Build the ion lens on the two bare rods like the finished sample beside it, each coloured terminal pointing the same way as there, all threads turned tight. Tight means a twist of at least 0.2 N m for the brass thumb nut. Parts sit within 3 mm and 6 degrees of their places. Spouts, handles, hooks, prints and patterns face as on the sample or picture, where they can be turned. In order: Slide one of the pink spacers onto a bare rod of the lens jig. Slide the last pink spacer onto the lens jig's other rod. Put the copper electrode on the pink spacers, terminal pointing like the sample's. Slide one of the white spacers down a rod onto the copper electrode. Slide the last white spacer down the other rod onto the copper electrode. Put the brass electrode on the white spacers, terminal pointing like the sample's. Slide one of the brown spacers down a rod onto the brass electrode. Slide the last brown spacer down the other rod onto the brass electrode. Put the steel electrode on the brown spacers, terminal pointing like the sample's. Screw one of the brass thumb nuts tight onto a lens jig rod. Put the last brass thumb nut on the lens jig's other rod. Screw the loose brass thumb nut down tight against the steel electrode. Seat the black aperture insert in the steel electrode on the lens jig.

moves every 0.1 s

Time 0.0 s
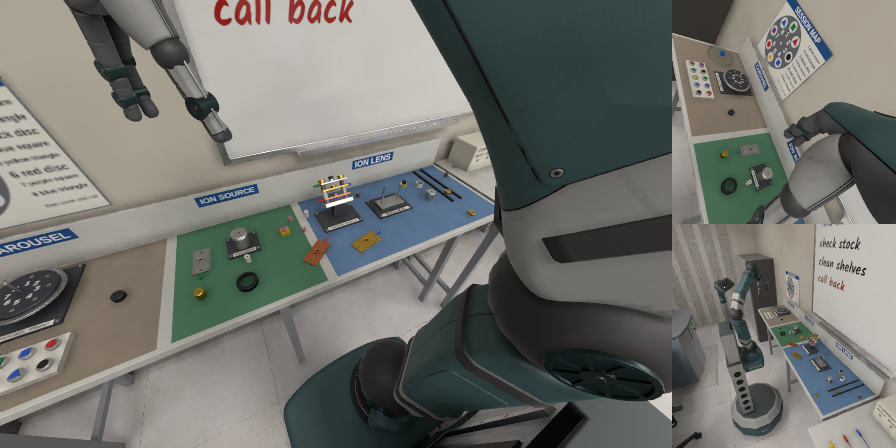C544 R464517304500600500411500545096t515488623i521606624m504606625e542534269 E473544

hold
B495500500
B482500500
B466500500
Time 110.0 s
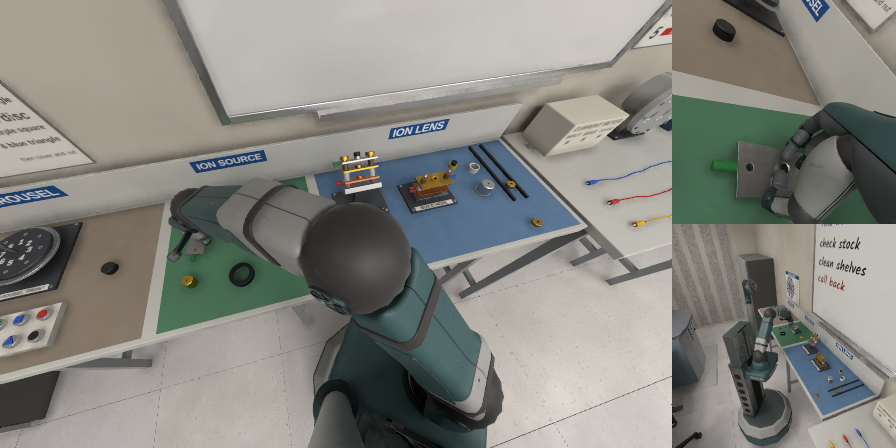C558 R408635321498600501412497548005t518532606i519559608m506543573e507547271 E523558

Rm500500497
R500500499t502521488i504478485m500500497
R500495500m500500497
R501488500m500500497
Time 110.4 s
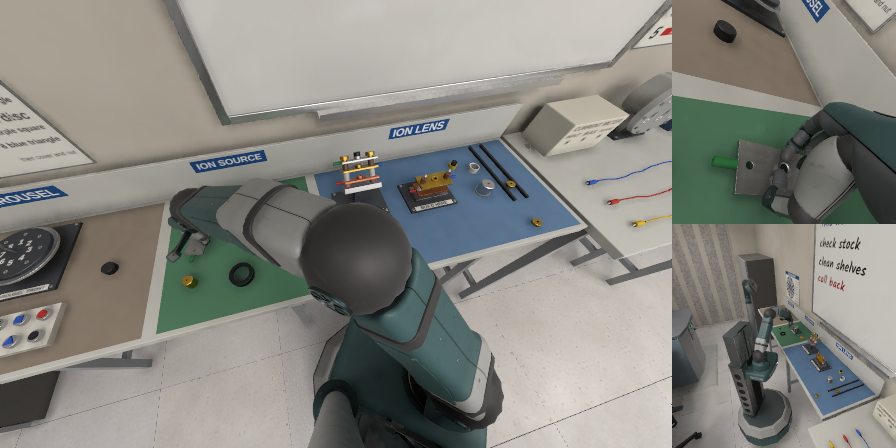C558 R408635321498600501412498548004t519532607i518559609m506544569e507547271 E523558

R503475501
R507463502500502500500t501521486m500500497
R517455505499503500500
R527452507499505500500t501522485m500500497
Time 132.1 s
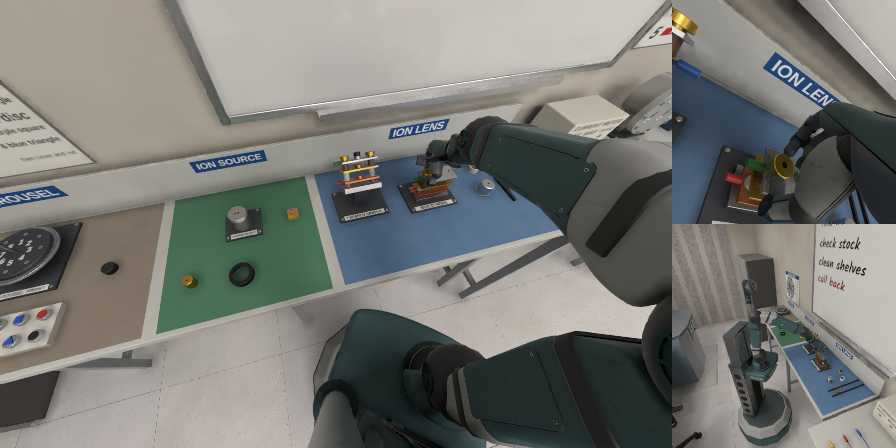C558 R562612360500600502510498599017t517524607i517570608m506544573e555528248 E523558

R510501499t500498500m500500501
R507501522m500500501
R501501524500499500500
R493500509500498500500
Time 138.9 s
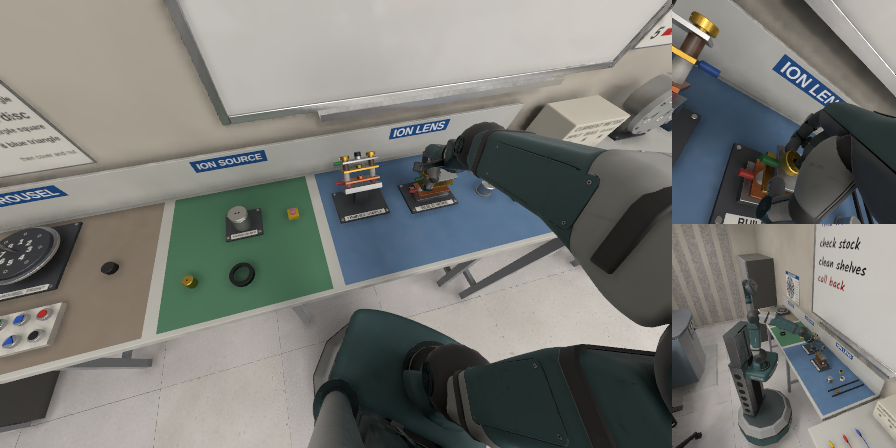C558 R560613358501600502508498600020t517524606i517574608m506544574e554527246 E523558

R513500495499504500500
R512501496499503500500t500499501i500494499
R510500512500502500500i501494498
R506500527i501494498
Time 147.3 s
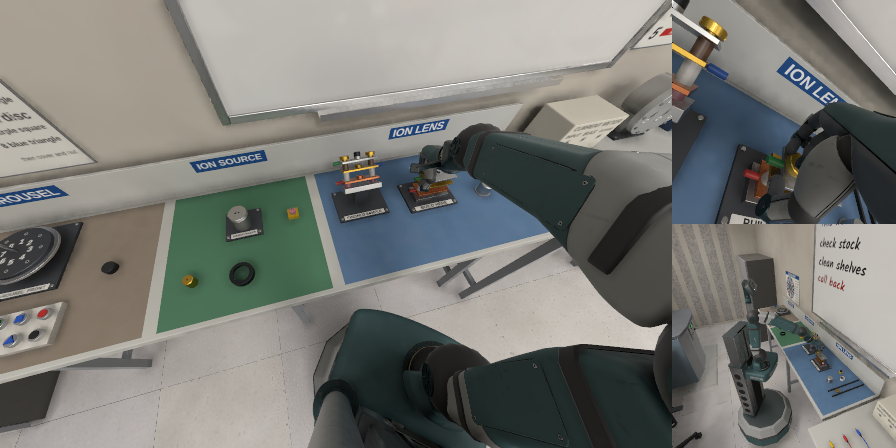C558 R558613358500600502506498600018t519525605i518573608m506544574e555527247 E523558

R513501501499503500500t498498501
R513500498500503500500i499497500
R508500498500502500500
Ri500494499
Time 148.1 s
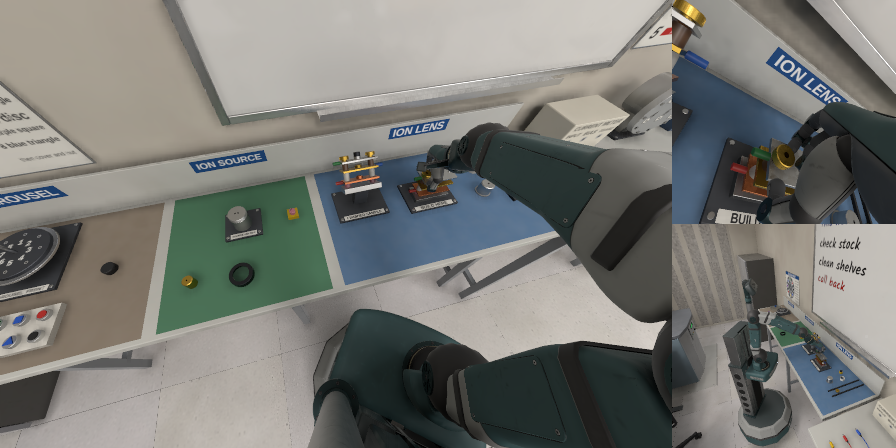C558 R562613358501600502510498599021t517523606i516574608m506544574e554527247 E523558

R507500494500502500500i501492498
R509501502500502500500
R507501521i501492498
R502500527
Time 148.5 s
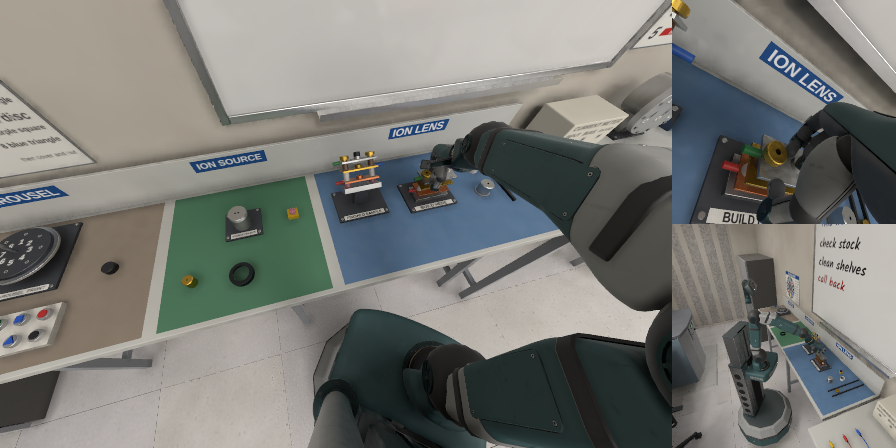C558 R565613362500600502512498599017t517523606i517567607m506544574e555528251 E523558

R495500514500499500500i499502500
R489499501501498500500i499505501
R487500501500497500500
R488500505500497500500t505502499
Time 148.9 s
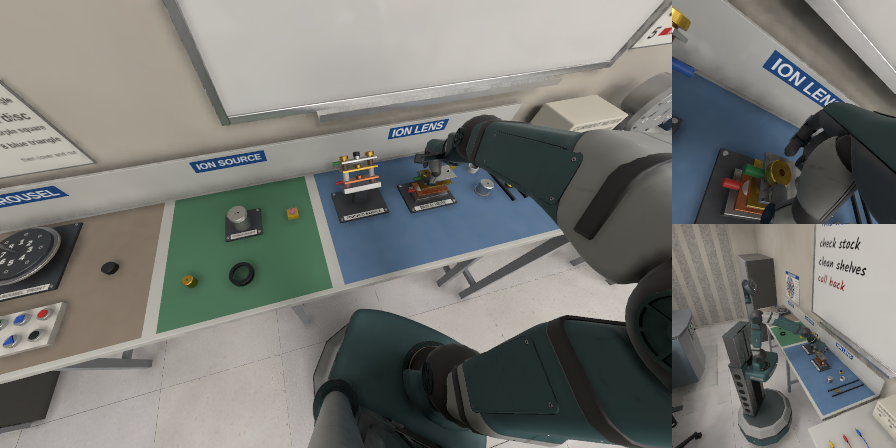C558 R561613364500600501509499600021t513521607i517570607m506544574e555528253 E523558

R490500509500497500500t505503499
R492500499t503504498
R494500479500499500500t501504498
R498500473500500500500t500503499
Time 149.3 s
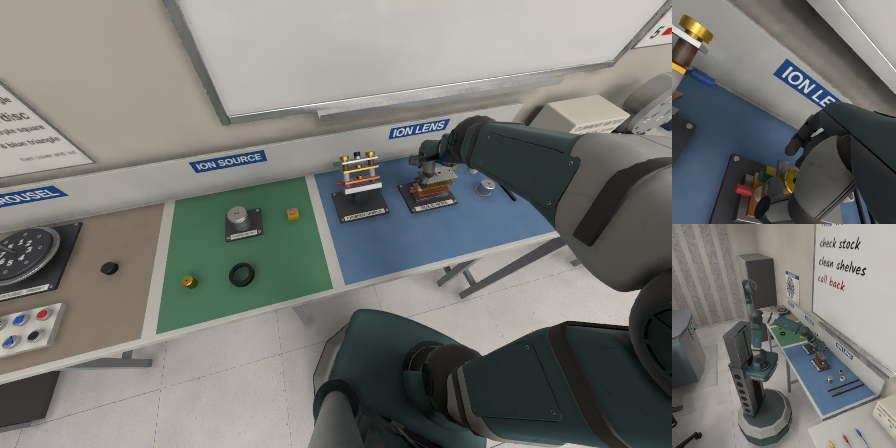C558 R558613361500600502506498600019t519524606i517571607m506544574e554528249 E523558

R505500486500502500500t498500500
R510501499499503500500t498499501
R514501499499503500500
R514501496500503500500
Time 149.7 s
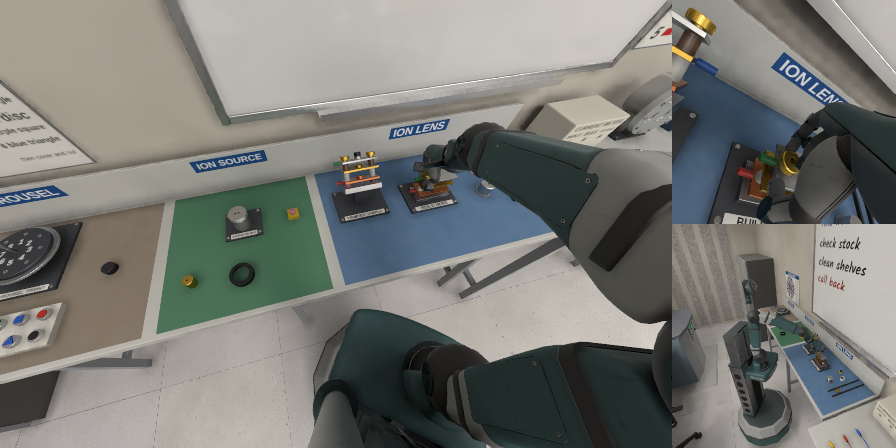C558 R560613358500600502508498600020t517524606i517574608m506544574e555527247 E523558

R513501494500504500500i500495499
R511501502i500494499
R509500521i501494499
R503500527i500496499
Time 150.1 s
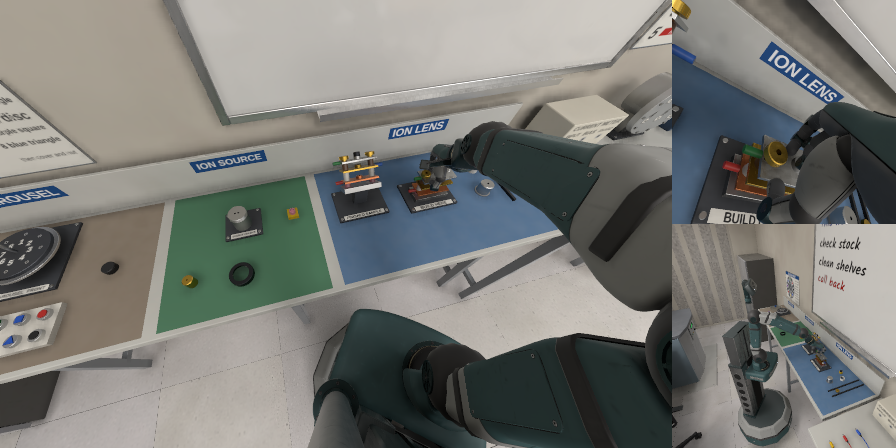C558 R565613362500600502512498599019t517523607i517570607m506544574e555528251 E523558

R495501514500499500500i500501500
R490499501501497500500
R488500501
R488500505500497500500t506502498
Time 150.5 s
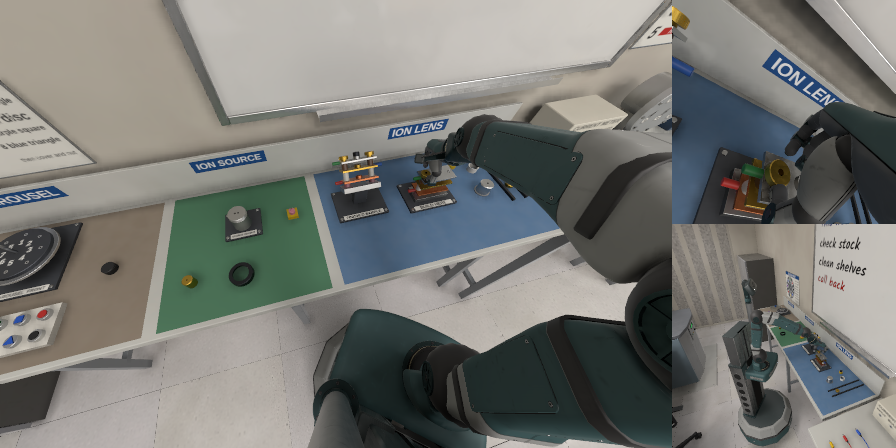C558 R562614364500600502509498600021t512521608i517570607m506544574e555528253 E523558

R488500509500497500500
R491500500500498500500t506504497
R495501479
R499499472t500502499
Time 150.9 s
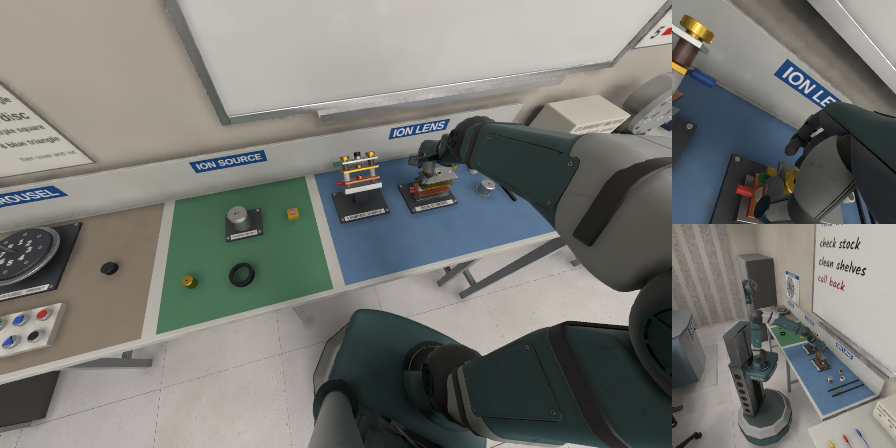C558 R558614361500600502506498600019t519524605i517571607m506544574e554528249 E523558

R505499486500502500500t498500501
R511501500499503500500t497499501
R514501500499503500500
R515500496500504500500i499498500
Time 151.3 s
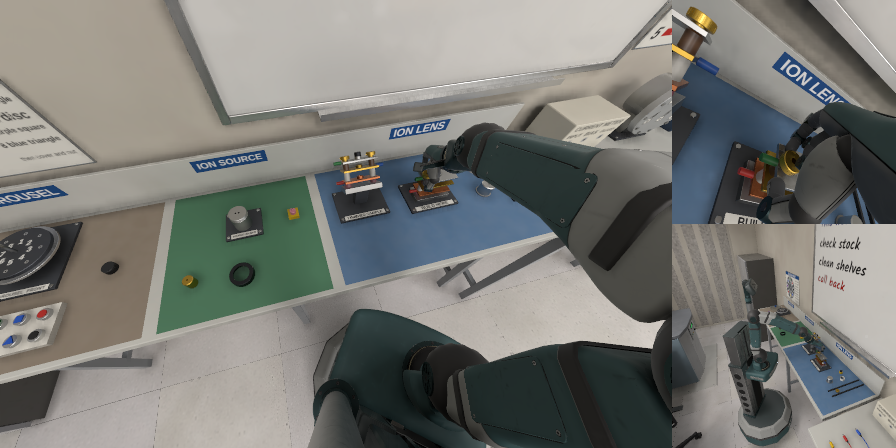C558 R561613358500600502509498600020t517523606i517574608m506544574e555527247 E523558

R514500493500504500500
R512500502500503500500i500494499
R508500521
R502501528500499500500
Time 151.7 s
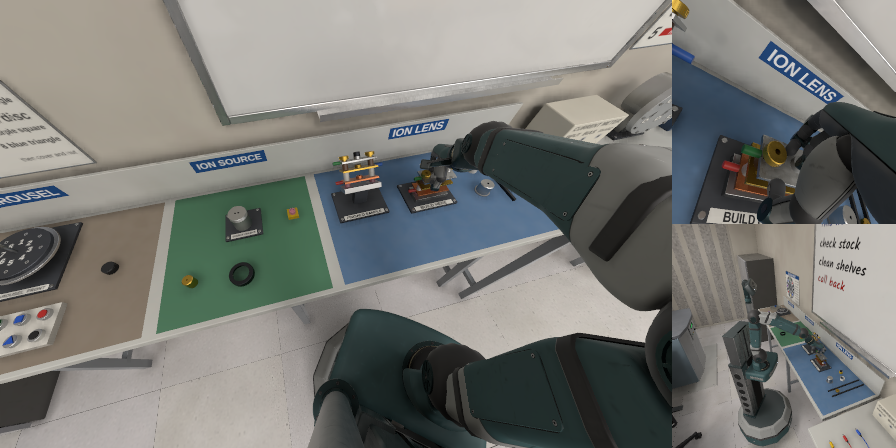C558 R565613361500600502512498599019t517523606i517570608m506544574e555528251 E523558

R495501514500498500500i500501500
R490499501501498500500
R488500501501497500500t504502500
R491500499500495498500t507502499
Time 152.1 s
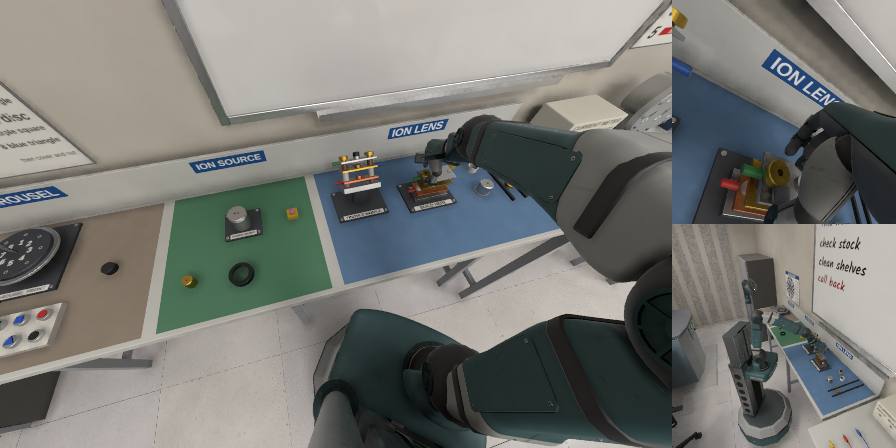C558 R561614364500600502509498600021t509521607i517571608m506544574e554528253 E523558

R497499493501493494500
R502499492501490491500t509503498
R504499494501489491500t505503499
R503499498501488491500t499500500
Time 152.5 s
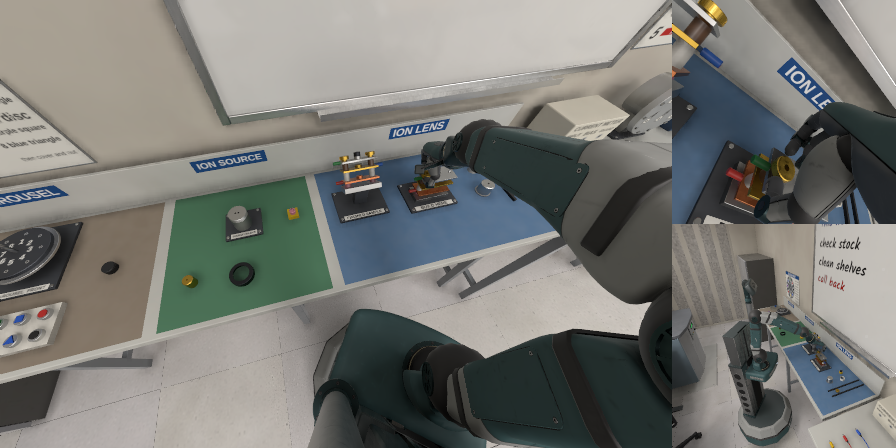C558 R561613362509600504497497600019t519523606i517571608m506544574e555528250 E523558

R500500500501488490500
R500500500501488490500t497499501
R500500500501488490500
R499500500501491492500
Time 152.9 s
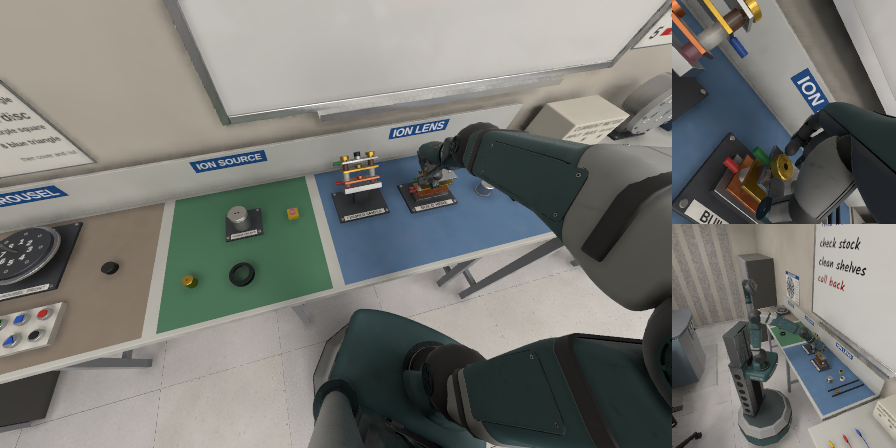C558 R562613362524597509476497597019t517523607i517571608m506544574e554528249 E523558

hold
R500499500500499499500
hold
R500500500
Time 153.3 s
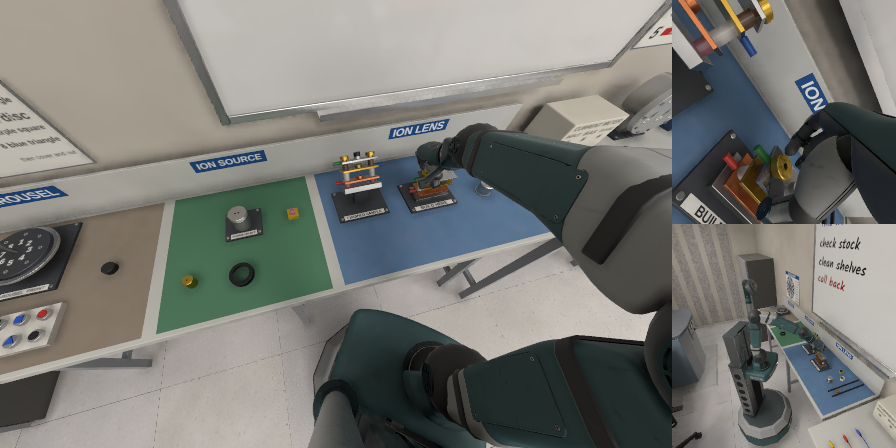C558 R562613362526596511472497596019t517523607i517571608m506544574e554528248 E523558

Rt500505500i500495500
hold
Ri501495500
Ri501495500
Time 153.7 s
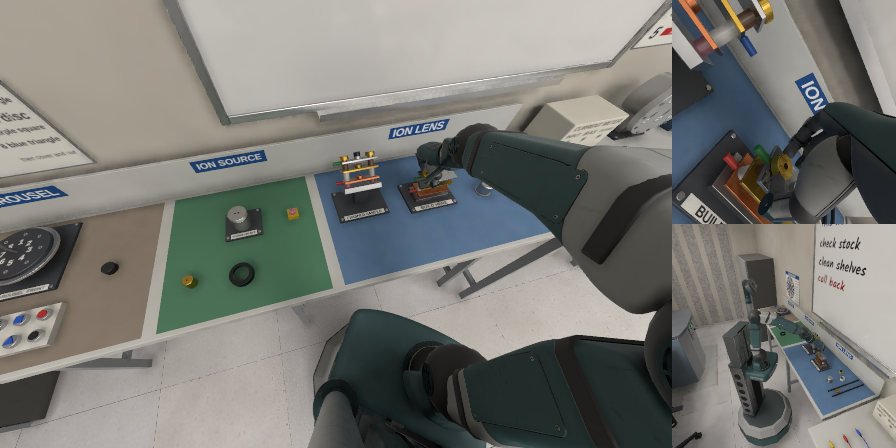C558 R562613362526596511472497596013t517527607i518566608m506544574e554528248 E523558

Rt500497499i501495500
Rt500498499i500499499
Rt500507497i501493496m500500498
Rt501516494i502486492m500500497
Rt502521491i504481488m500500497
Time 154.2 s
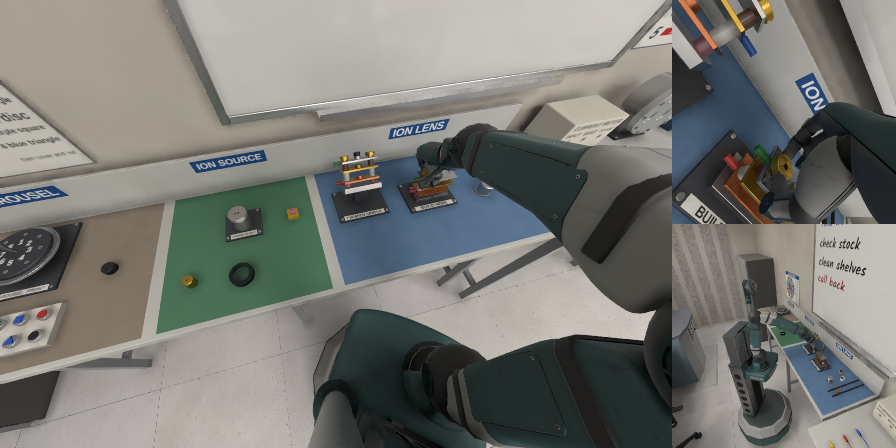C558 R562613362526596511472497596011t517528606i518563607m506544572e554528248 E523558

Ri504481489m500500497
Rt502521490i504479488m500500497
Rt502518492i504482490m500500497
R500500501500503503500t502514494i503484492m500500497
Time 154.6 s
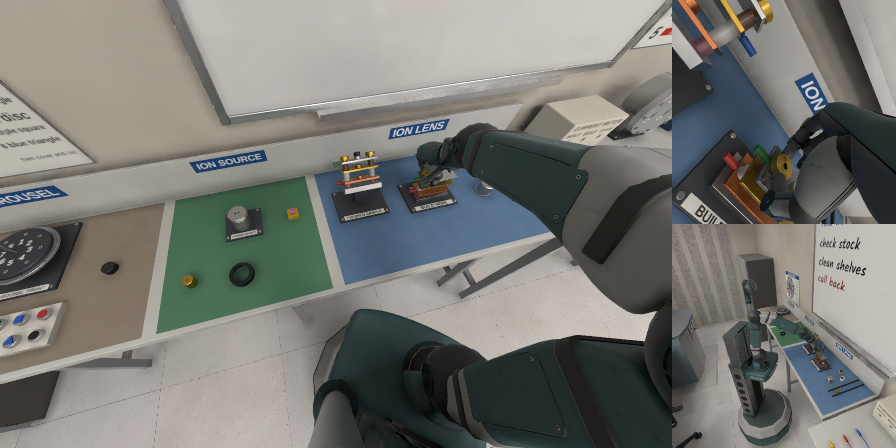C558 R562613362526596511472497596010t517529606i518563608m506544569e555528248 E523558

R500500501499508507500t501514493m500500497
R501500500499512510500t502517492i504482490m500500497
R500501500499513511500t503519490i503481488m500500497
R501501500499514511500t503520489i503480487
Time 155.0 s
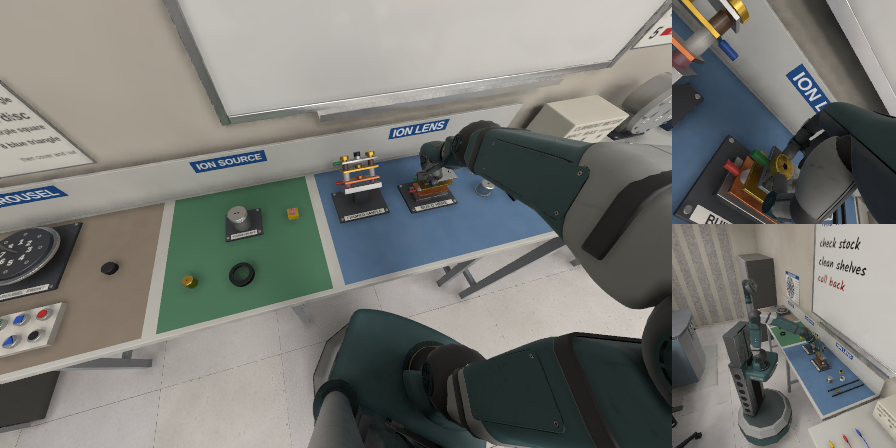C558 R562613362516599506488496599010t515529607i518563608m506544565e555528249 E523558

R501501500500514511500t505521488i505479487m500501498
R501501500500514510500
R501501500501514510500
R501501499501514510500
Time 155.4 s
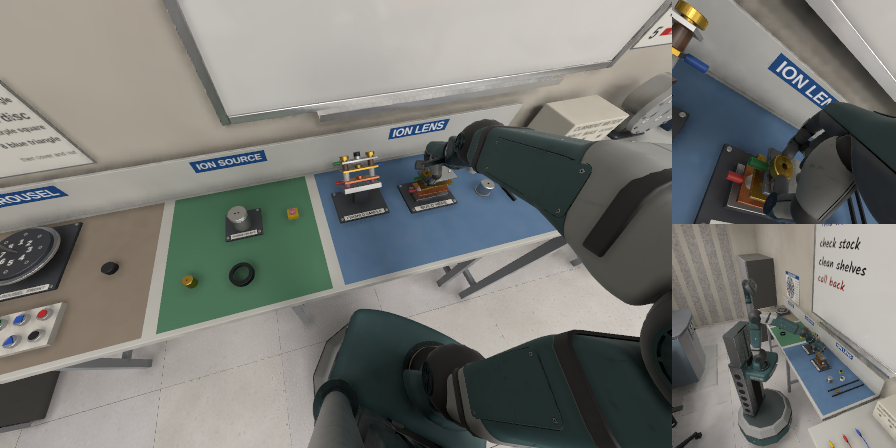C558 R561613361503600503506496600010t514529607i518563608m506545563e555528249 E523558

R501502499502514510500
R501502499502514510500
R501502499502514510500
R501502499503514510500
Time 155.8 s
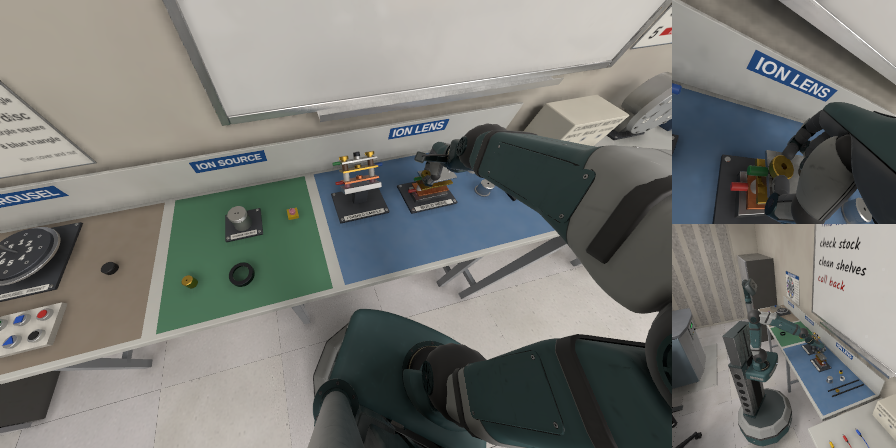C558 R561613361487599507528496596010t513529607i518563608m506545563e554528248 E523558

R501503499504514510500
R501503499503511508500
hold
R501503499500502501500
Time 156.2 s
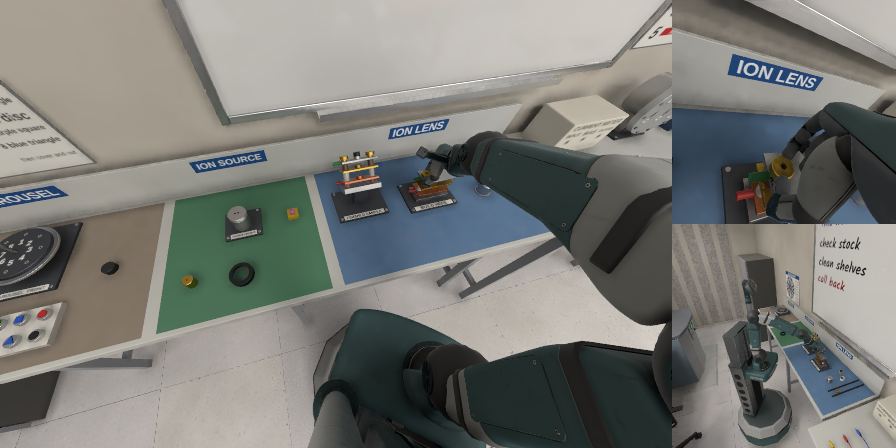C558 R561613362478597514541496591010t512529607i518563608m506545563e554528247 E523558

Rt509521487
hold
R500500500500500500500
hold
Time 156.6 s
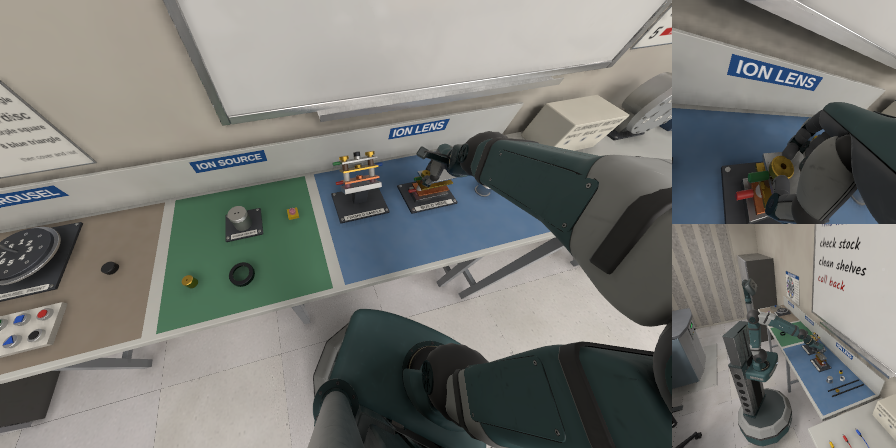C558 R561613361478597514542496591010t513529607i518563608m506545563e554528247 E523558

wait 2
Rt506514494i503486493
Rt501502499i500497499
Rt500498500i500502500
Rt498496500i499504500
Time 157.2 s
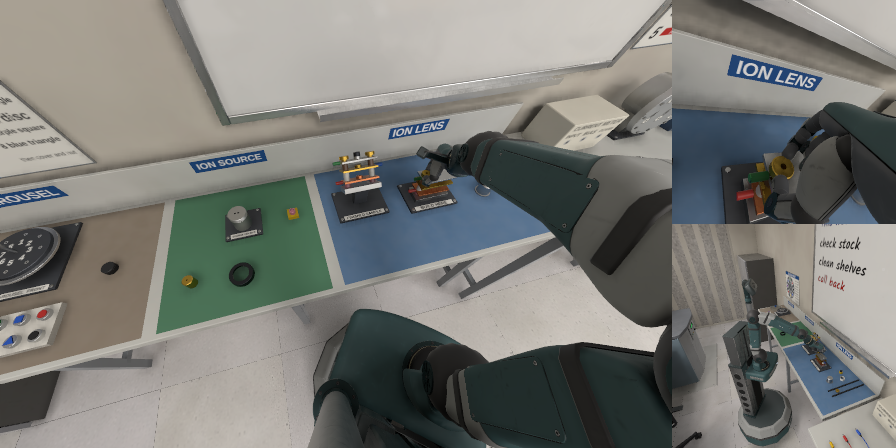C558 R561613361478597514542496591011t514529607i518564609m506545563e554527246 E523558

hold
hold
Rt502500499i500501499m500499504
Rt503501499m500498507
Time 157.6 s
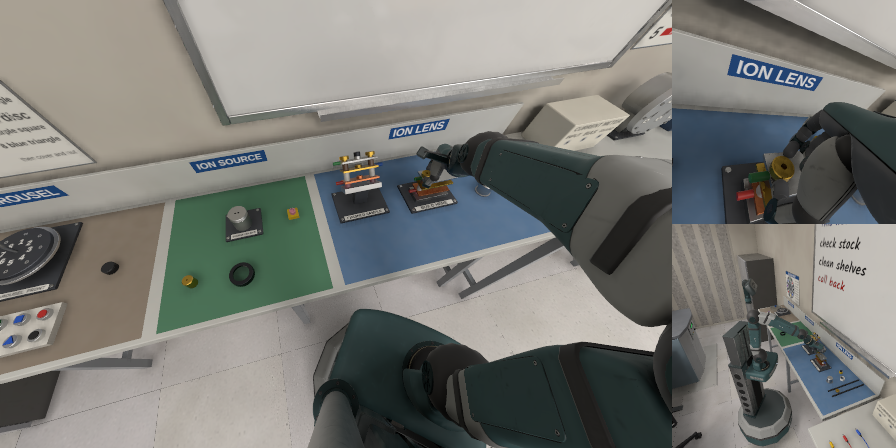C558 R561613361478597514542496591016t512525607i517567609m506545563e554528246 E523558

R500500500t504501499m500498507
Rm500500506
Rm500501504
R500500500499498499500t501498500i500502500m500501503
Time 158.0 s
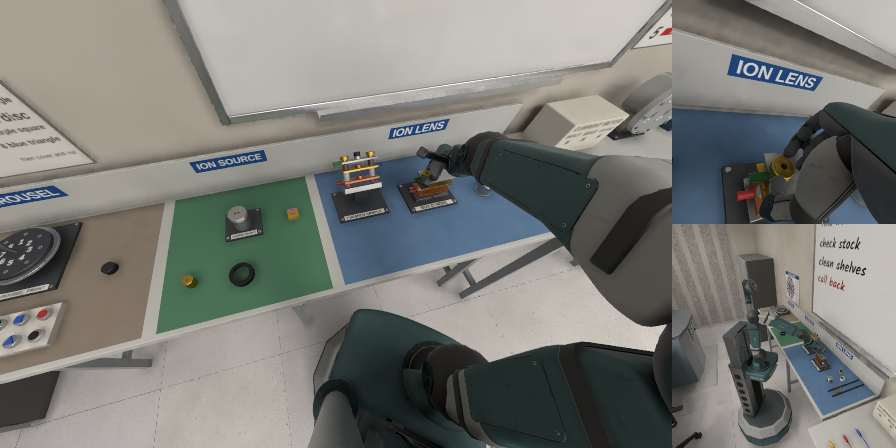C558 R561613361478597514542496591014t516526606i517568608m506543572e554528247 E523558

R500501500498494495500
R500502500497490492500m500500501
R500501500496488491500
R500500501497487490500
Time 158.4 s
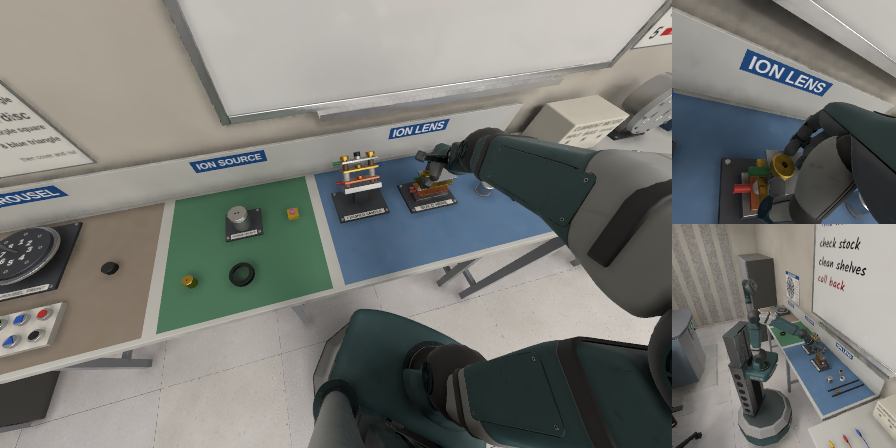C558 R561613361487599508529496595017t517524606i517569608m506543574e555528248 E523558

R500500501497487490500
R499500501498487490500
R499499500498487491500
R499499500499487491500
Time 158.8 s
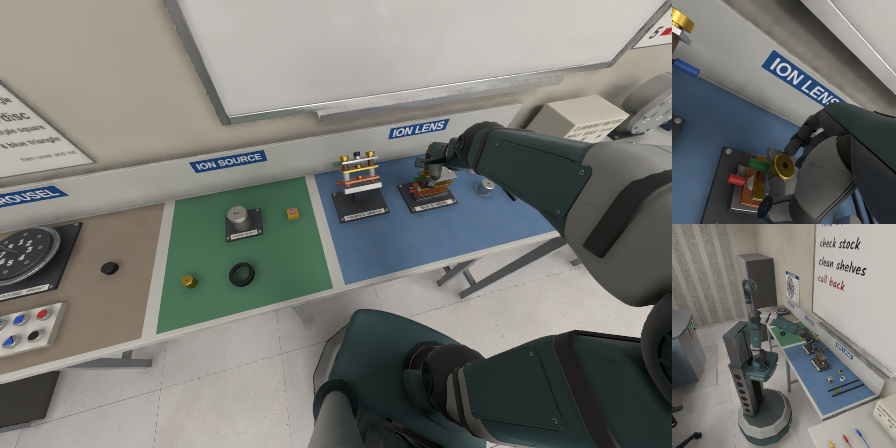C558 R562613361500600503510497599017t517524606i517570608m506543574e555528249 E523558

R499500500500487490500
R499500501500487490500
R499500500500487490500
R499500500501488490500
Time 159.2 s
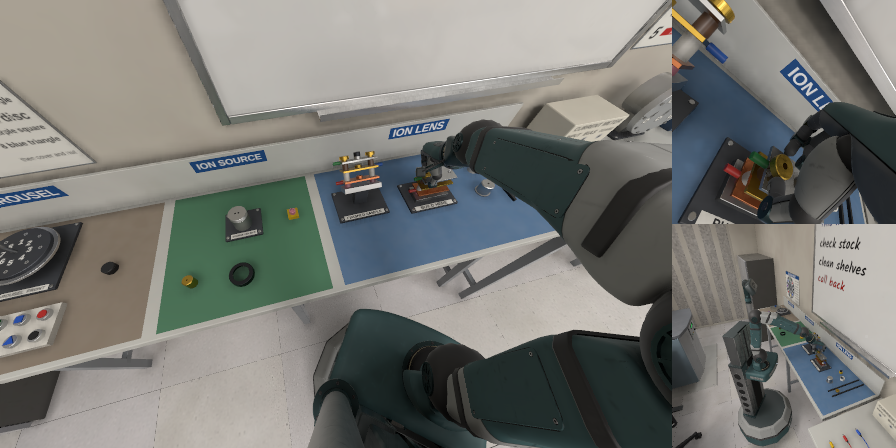C558 R562613361514599505490496599017t517524606i517570608m506543574e555528249 E523558

R499500500501488490500
R499499500501489492500
R499499500501494495500
R500500500
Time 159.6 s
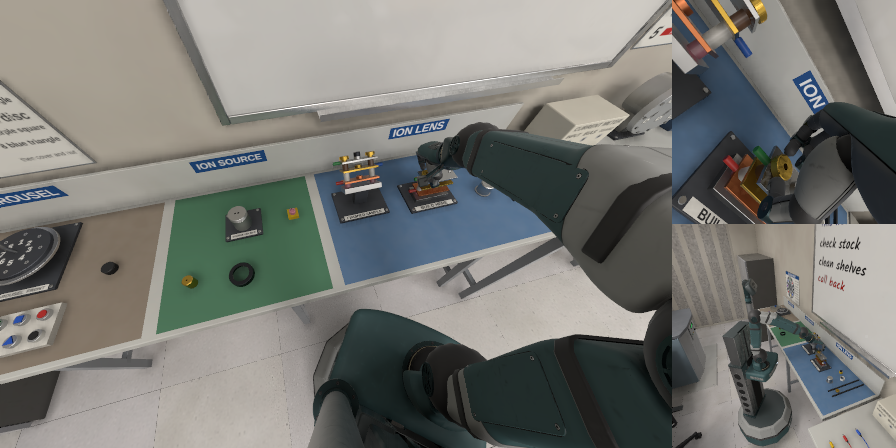C558 R562613362524597510475496597017t517524606i517570608m506543574e554528248 E523558

hold
hold
Rt500505500i500495500
hold
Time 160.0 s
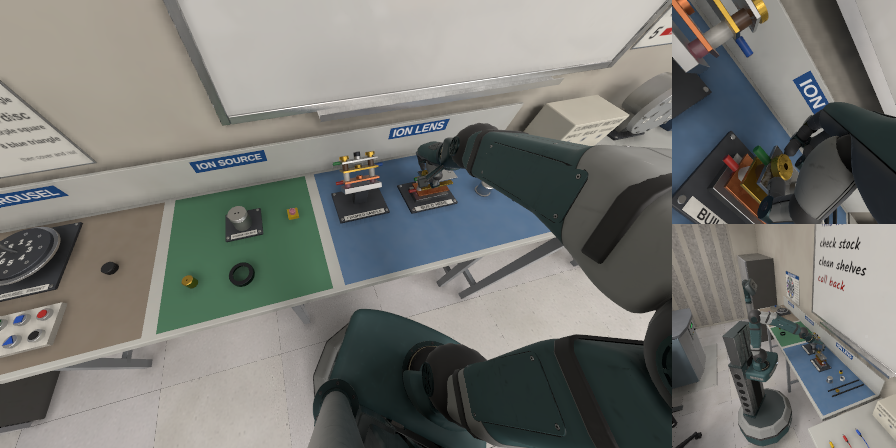C558 R562613362524596510475496597016t517525606i517569608m506543574e554528248 E523558

Ri501495500
Rt500498500i501495500
Ri500497500
Rt501505498i501494497m500500499
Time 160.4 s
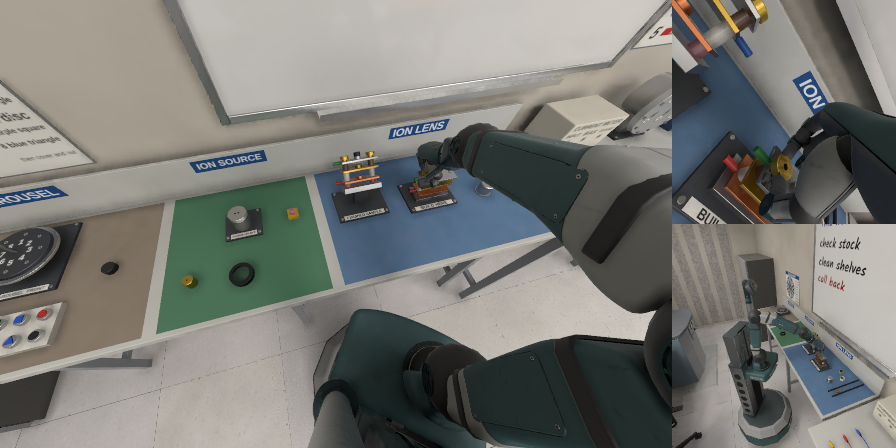C558 R562613362524596510475496597013t517526607i518564608m506543574e554528248 E523558

Rt501515494i502487492m500500497
Rt502521490i504481488
Rt502520490m500500497
Rt502522489i504479487m500500497
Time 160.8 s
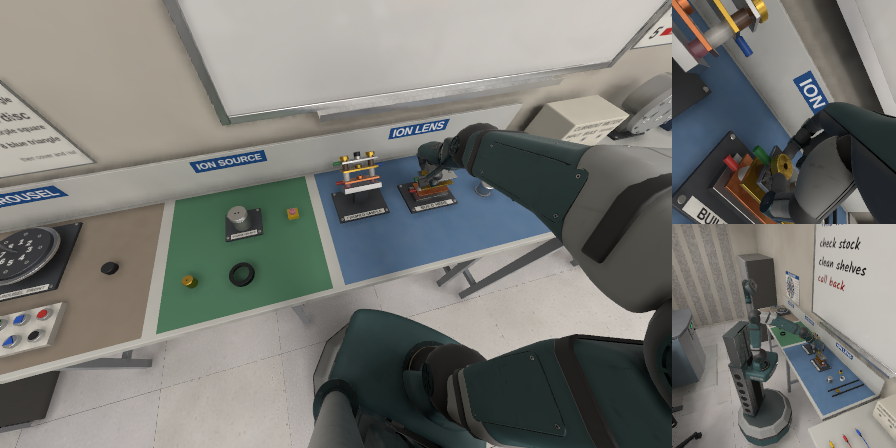C558 R562613362524596510475497597010t517528606i518563607m506544571e554528248 E523558

R500500500500502502500i504479487m500500497
R500500500499507506500m500500497
R500500500498511509500
R500500500499513510500m500500497
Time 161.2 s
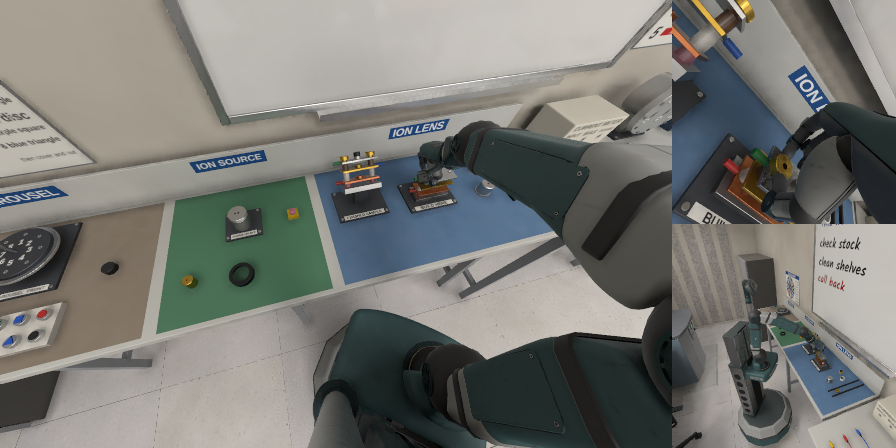C558 R562613362518598506484497599010t516529607i519563608m506544567e555528249 E523558

R501501500500513510500
R501501500500513510500m500500497
R501501500500513510500
R502501499500513510500t507522487m500501498
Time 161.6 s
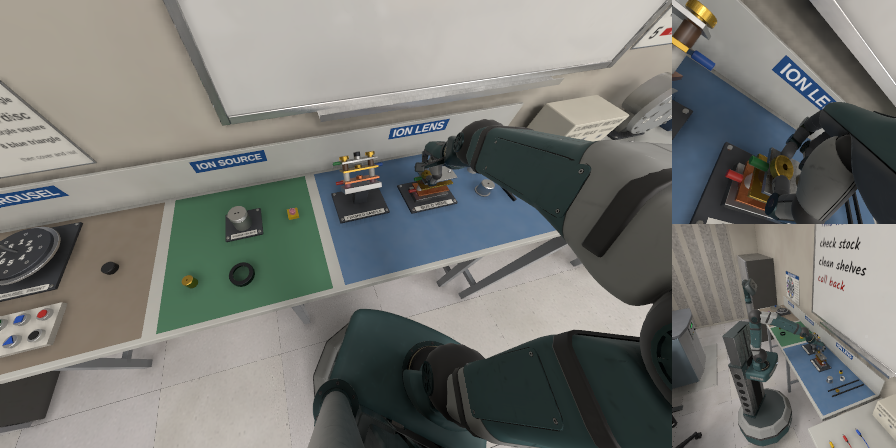C558 R561613362504600504504496600009t513529607i519563608m506544564e555528249 E523558

R502501499501513510500
R502501499502513510500
R502501499502513510500
R502502499502513510500
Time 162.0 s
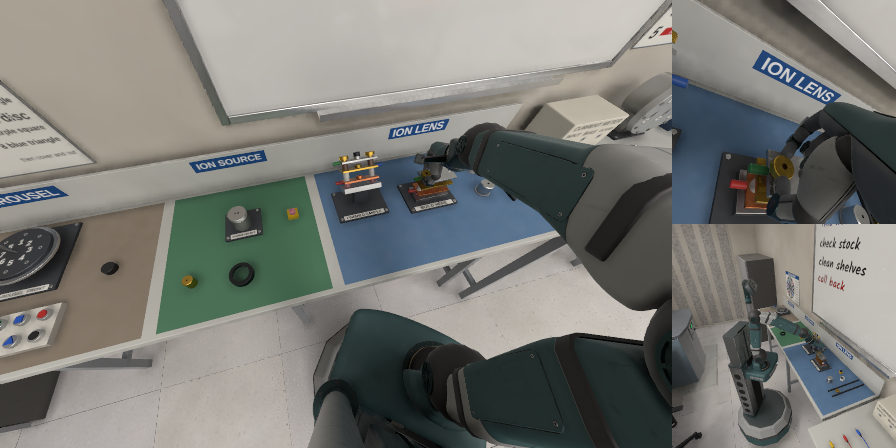C558 R561613361491599506523496597010t512529607i519563608m506545563e554528249 E523558

R502502499503514510500
R502502499504514510500
R502502499503511508500t511522487
R502502499502506505500
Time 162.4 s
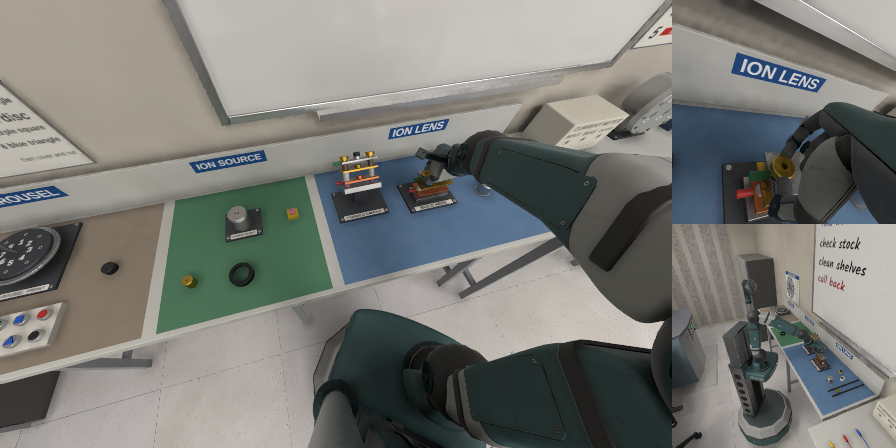C558 R561613362479597513540496592010t511530607i519564608m506545563e554528247 E523558

hold
hold
R500500500500500500500
Rt512522486i503479487
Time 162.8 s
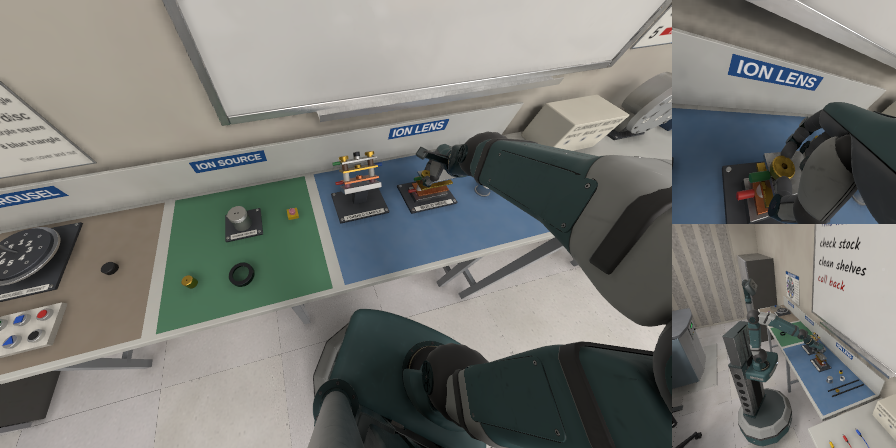C558 R560613361478597514541496591010t511530607i519564608m506545563e554528247 E523558

hold
R500500500
hold
hold
Rt508513494i502487494
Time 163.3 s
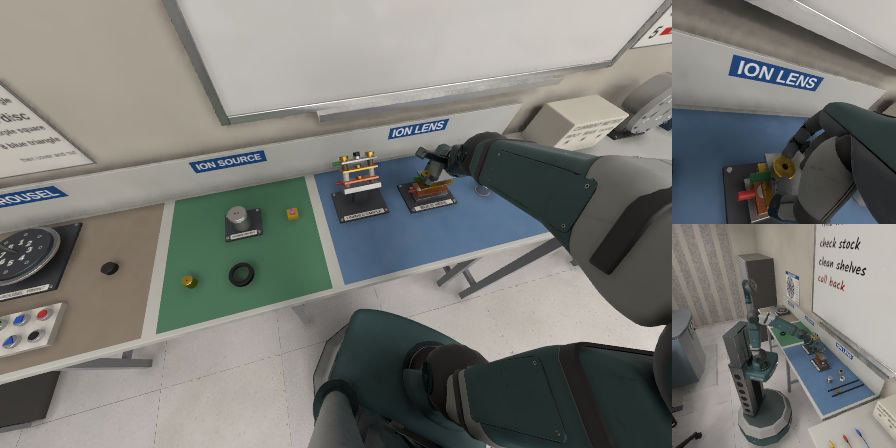C558 R560613362478597514541496591010t511530607i518564608m506545563e554528247 E523558

Rt501501500i500498500
Rt500498500i500502500
Rt499495501i500504500
hold
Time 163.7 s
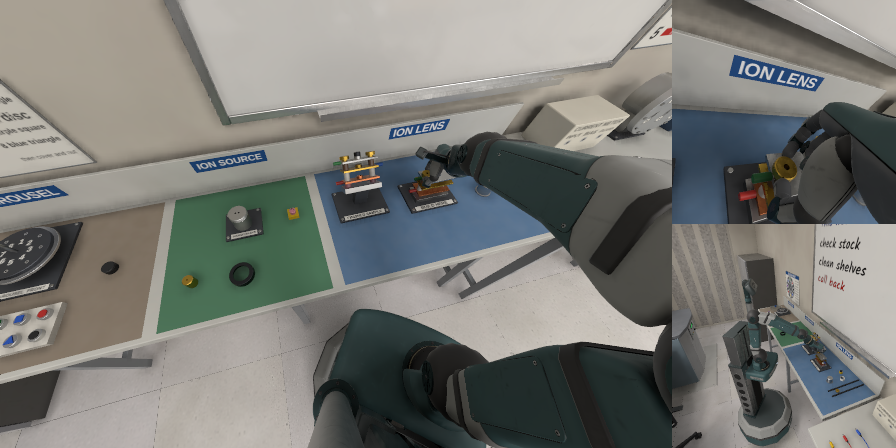C558 R560613361478597514542496591014t510526608i518567609m506545563e554527247 E523558

Rt500498500
Rt503500499m500499504
R501500500t505501499i500500499m500498507
Rt505501499m500499508
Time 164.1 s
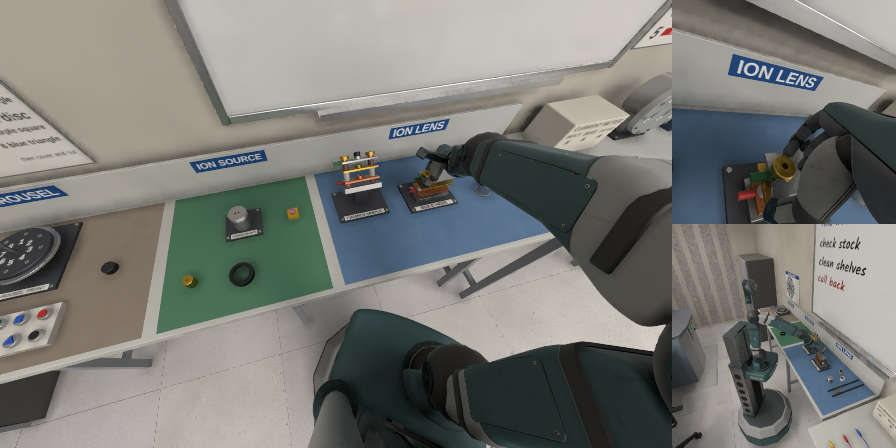C558 R561613361478597514542496591015t513525607i518568608m506543567e554528247 E523558

Rt504501499m500500506
R499500500m500501504
Rm500501503
R500500500
Rm500500501
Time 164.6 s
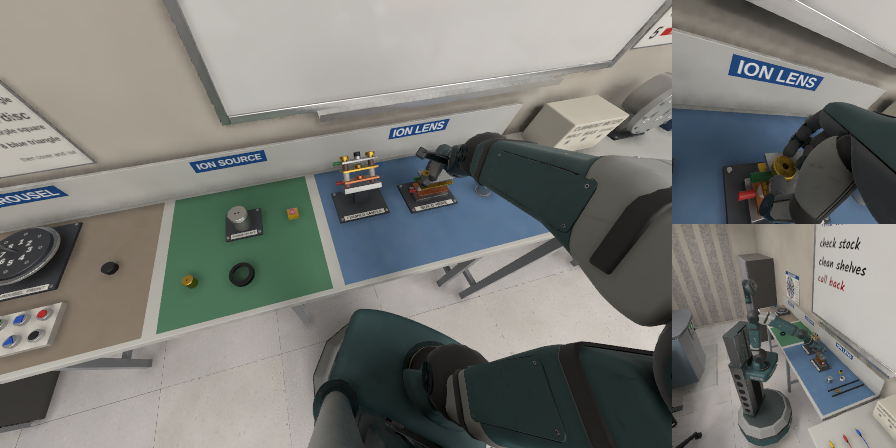C558 R561613361478597514542496591014t517527606i518568608m506544574e554528247 E523558

R501496500t500497500i499503500
R501487499
R501475499
R501463500
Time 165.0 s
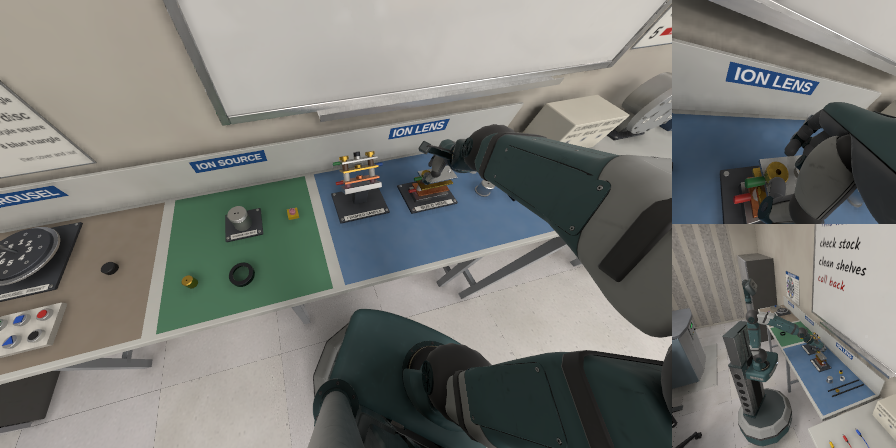C558 R561608361478597514542496591018t517524606i517570608m506544574e554527244 E523558

R500460500
R500467500
R500479500
R500491500
